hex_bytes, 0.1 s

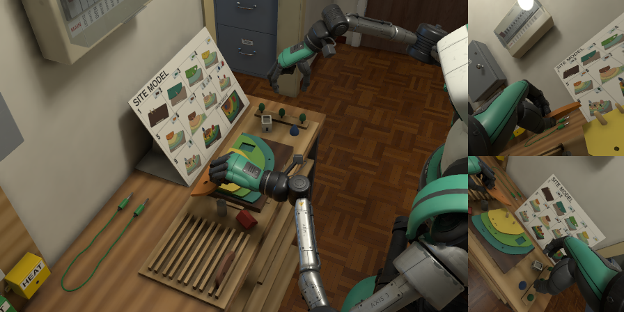R 126 759 1039, 1 100 0, -100 1 9, 60, tips 15 9 124, 24 84 126, 6 85 125, -10 40 66, -22 39 60. L -79 825 780, -74 60 30, 56 80 -24, 2, tips 15 -21 126, 20 -38 109, 5 -39 107, -10 -40 107, -22 -38 94. Base. Camera 973, -3 70 71, 100 4 0

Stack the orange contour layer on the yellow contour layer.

8008008008008008005F18008008008008008008008008008008008008008008008BC81C8098DF8047F7FFF800800800800800800800800800800800800800800800800800800
